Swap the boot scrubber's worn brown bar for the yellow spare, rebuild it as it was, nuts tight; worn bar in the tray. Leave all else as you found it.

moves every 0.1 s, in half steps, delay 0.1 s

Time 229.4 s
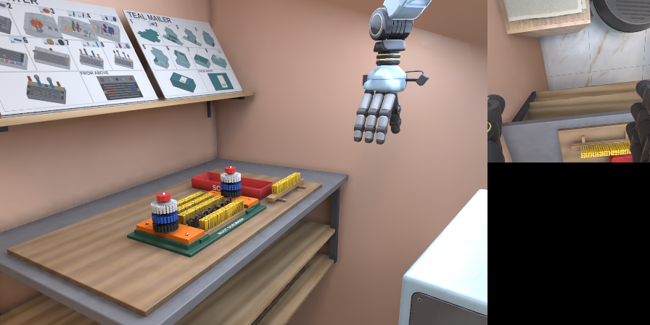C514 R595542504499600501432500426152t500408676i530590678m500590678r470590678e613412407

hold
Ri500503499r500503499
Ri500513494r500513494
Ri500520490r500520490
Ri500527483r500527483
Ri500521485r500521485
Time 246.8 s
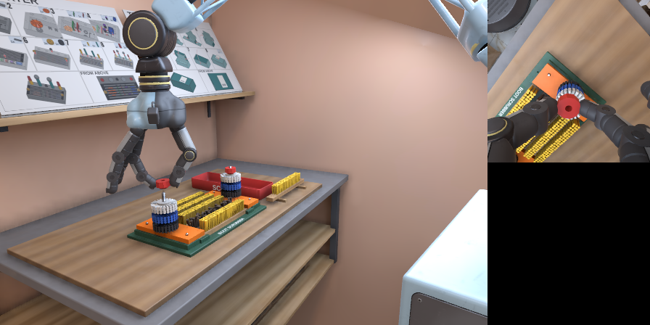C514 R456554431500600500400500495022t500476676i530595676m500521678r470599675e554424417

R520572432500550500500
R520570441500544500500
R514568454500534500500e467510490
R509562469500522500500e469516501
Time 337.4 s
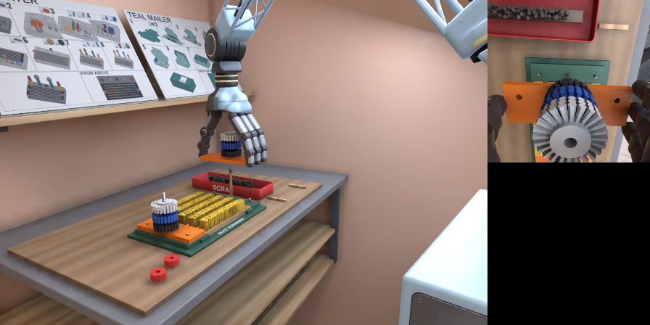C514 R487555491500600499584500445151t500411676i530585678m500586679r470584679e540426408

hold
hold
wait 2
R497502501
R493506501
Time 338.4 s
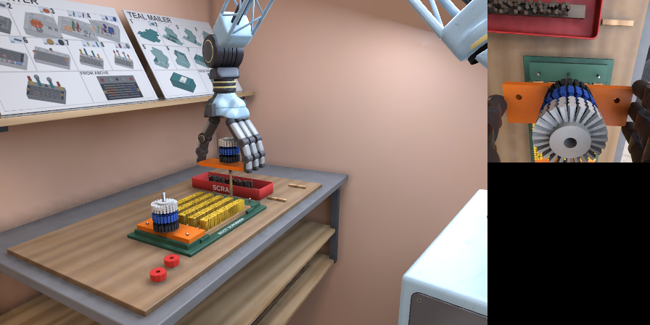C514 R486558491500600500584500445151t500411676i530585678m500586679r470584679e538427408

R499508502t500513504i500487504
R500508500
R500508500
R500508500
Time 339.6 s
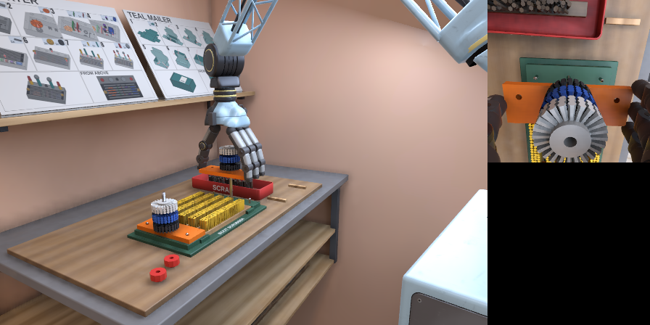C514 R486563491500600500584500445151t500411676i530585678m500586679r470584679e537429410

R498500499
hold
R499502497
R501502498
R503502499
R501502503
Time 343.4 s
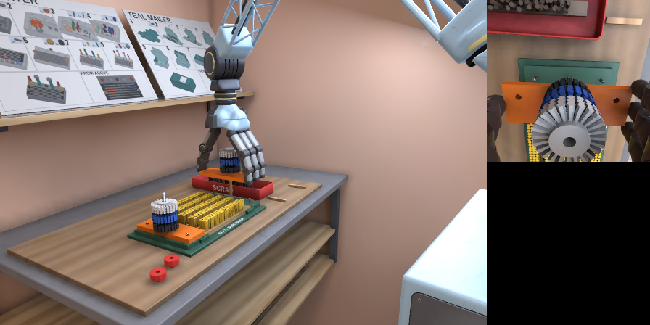C514 R486565491499600500584500445151t500410676i530584678m500585679r470584679e537429411

R500502500
R500504500
hold
R500502500
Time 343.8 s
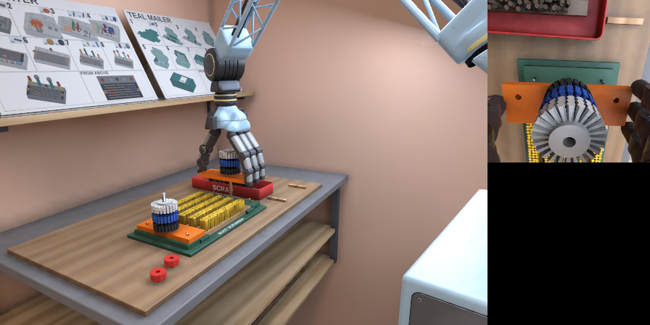C514 R486566491499600500584500445151t500410676i530584678m500585679r470584679e537430411

R500502500
hold
hold
hold
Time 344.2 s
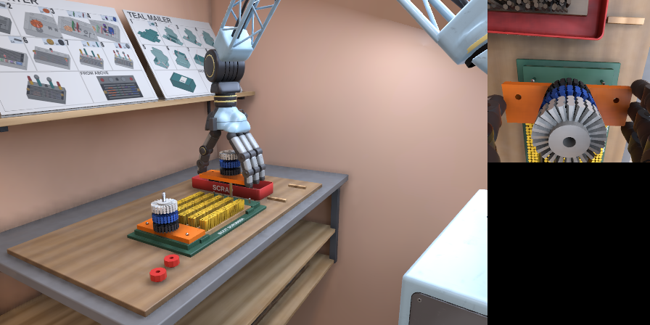C514 R486566491499600500584500445151t500410676i530584678m500585679r470584679e537430411

R500506500
R500514500
R500518500
R500518500
R500512500
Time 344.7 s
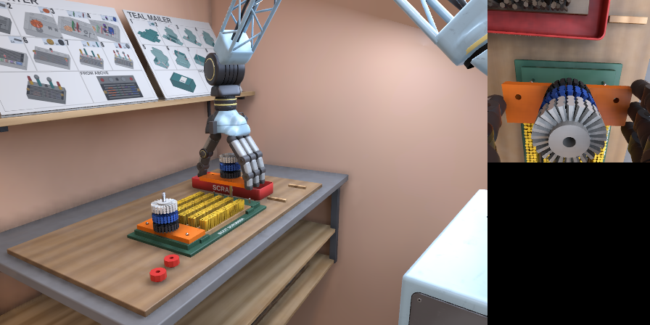C514 R486569491500600500584500445151t500410676i530584678m500585679r470584679e536431412

R500506500
hold
R500500500
R500502500
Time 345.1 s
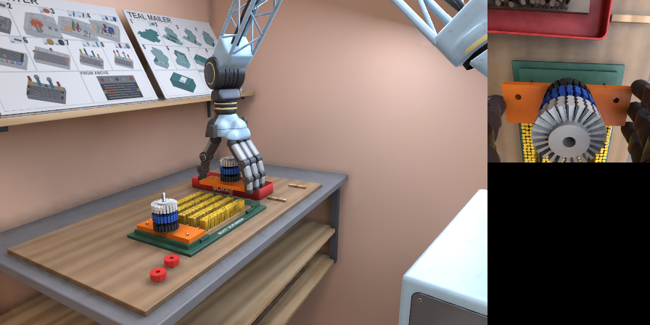C514 R486571491499600500584500445151t500410676i530584678m500585679r470584679e535432413

R500502500
R500502500
R500502500
hold
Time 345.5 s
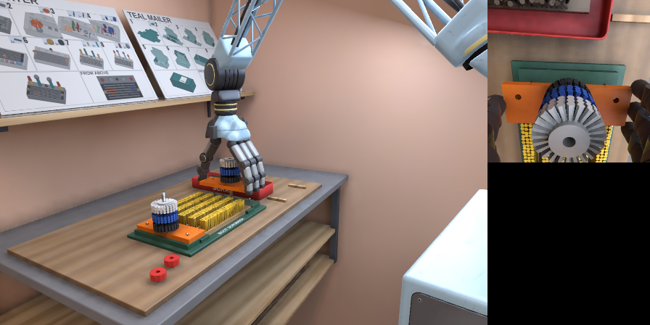C514 R486571491499600500584500445151t500410676i530584678m500585679r470583679e535432413

hold
hold
R500510500
R500522500
R500528500
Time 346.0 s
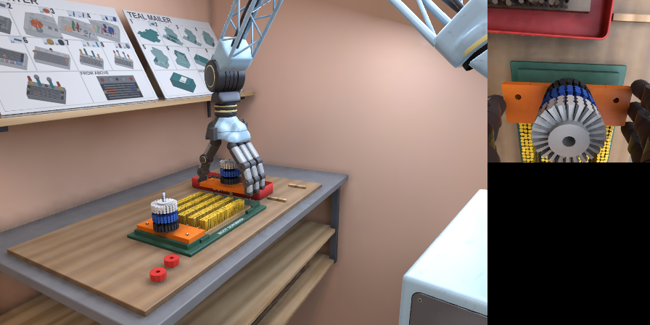C514 R486574491499600500584500445151t500410676i530584678m500585679r470584679e534433414

R500524500
R500522500i500488503m500496501r500497501
R500520500
R500520500
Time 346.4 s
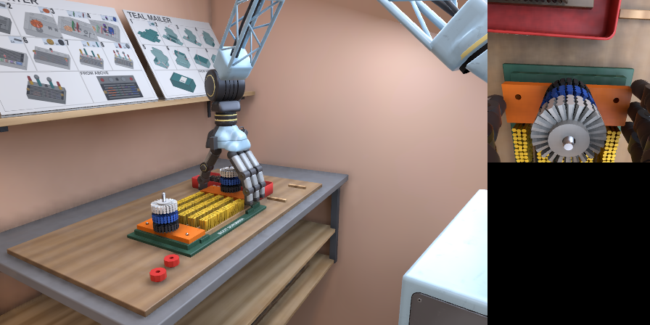C514 R486579491500600500584500445151t500410676i530584678m500585679r470584679e533435415

R500518500
R500512500
hold
hold
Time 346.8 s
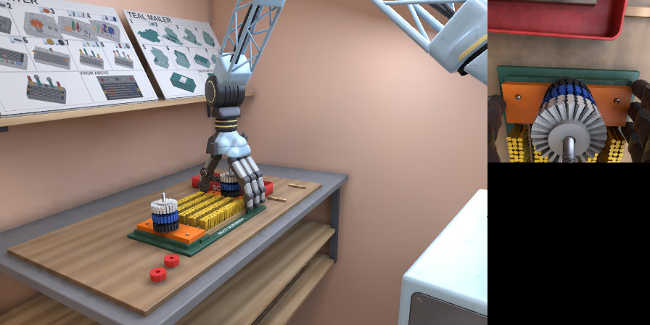C514 R486582491499600500584500445151t500410676i530584678m500585679r470584679e532437417

R500502500t500506502i500494502m500498501r500498501
Rt500501500i500500501m500501500r500501500
Rt500499500i500501500
hold
Rt500499500i500501500m500501500r500501500
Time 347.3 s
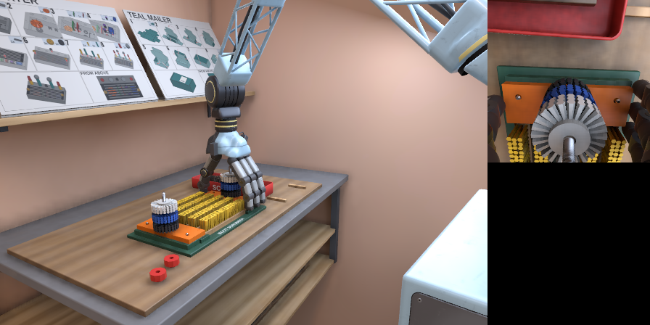C514 R486582491500600500584500445152t500408675i530586678m500587679r470585679e532437417

R500496500r500502500
R500476500t500495499i500505500m500505499r500505499
R500452500t500494498i500508497m500508497r500508497
R501432498i500507497m500506497r500507497
R500424500m500504498r500505498
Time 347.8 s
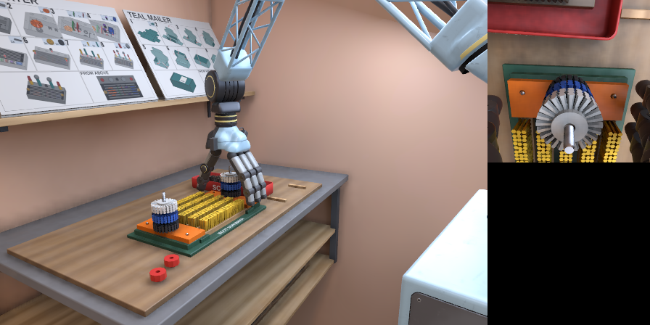C514 R486575491499600500584500445152t500403674i530592677m500593677r470591677e534433413

R500420500r500503499e527468479
R500422500
R500434500
R500448500
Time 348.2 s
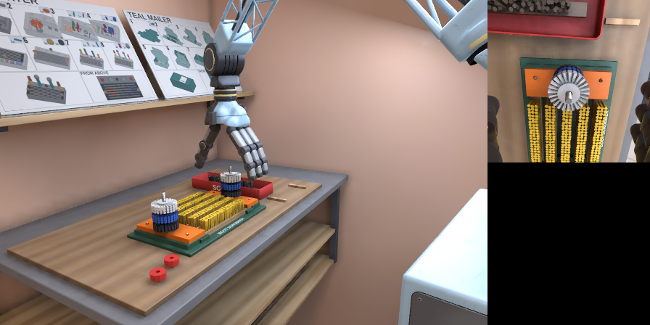C514 R486560491499600500584501445152t500402673i530595675m500595676r470595676e539427409

R499470502
R500490500t500501500
hold
hold
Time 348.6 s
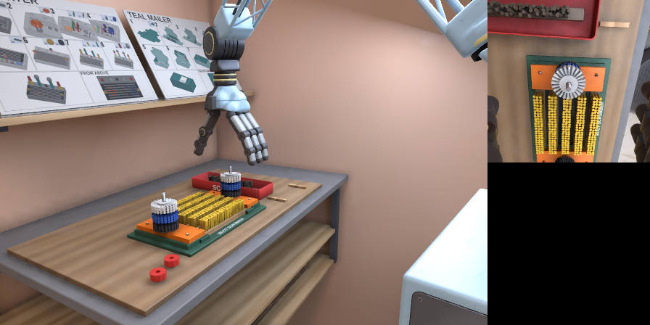C514 R486553491499600500584501445152t500402673i530595675m500595676r470595676e540425407

hold
hold
R500502500
hold
hold
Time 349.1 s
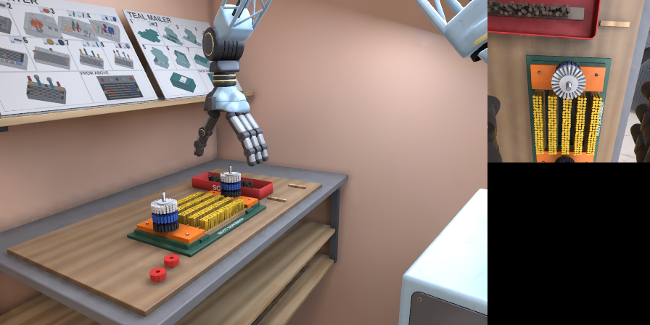C514 R486553491499600500584500445152t500403673i530595675m500595676r470595676e540425407

hold
Ri500502499r500502499
Rt500501501i500510496m500499501r500509495
Rt500503502i500519490m500497502r500520489
Rt500504502i500522487m500496502r500518489
Rt500504502i500516489m500496502r500519487
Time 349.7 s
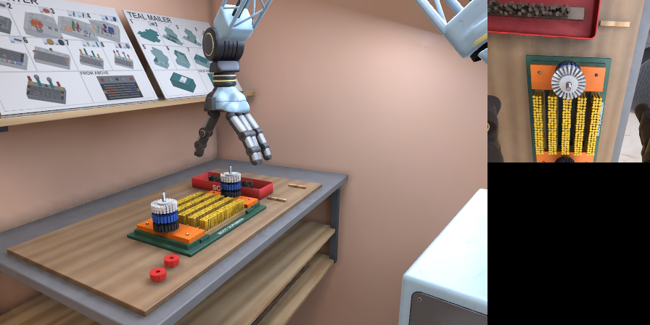C514 R486553491499600500584500445152t500404674i530609669m500594677r470609668e540425407

Ri500512490r500512491
Rr500508493
Ri500505496
Ri500503497
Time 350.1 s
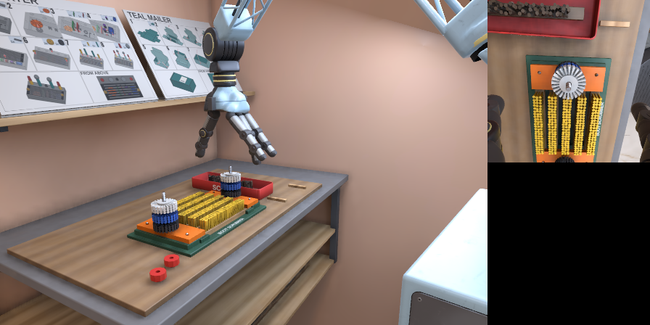C514 R486553491499600500584500445152t500407676i530621661m500591678r470624658e540425407

R498500490500486500500t500504500i500504496m500496500r500501499
R491502472500460500500t500507500m500493500
R482500452500434500500t500509500m500491500
R478498437500414500500t500510500m500490500
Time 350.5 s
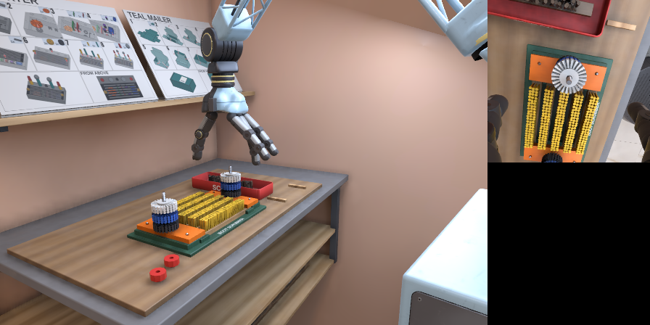C514 R485554487500600500593500463148t500413676i530624657m500585679r470625656e541424407

R477500430500404500500t500510500m500490500
R475500428500400500500t500508499m500490499
R473500429497398501500t500507499m500490499e527484493
R473500429497400501500t500506500m500490500e526488496
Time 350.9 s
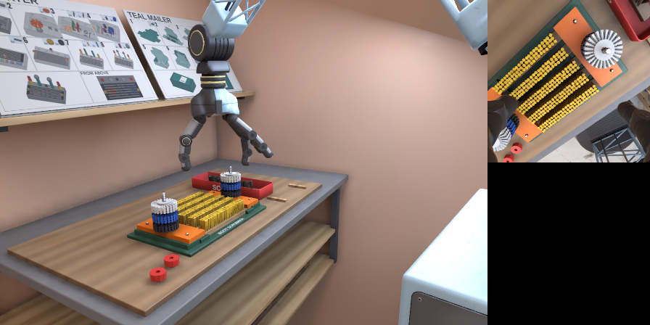C514 R479554470500600500590500543121t500425676i530625657m500570678r470625656e547419403

R477500430500400500500t500506500m500490500e522488495
R475500428500400500500t500507500m500489500
R475500428498400499500t500508500m500489500
R475500429497400501500t500509500m500489500
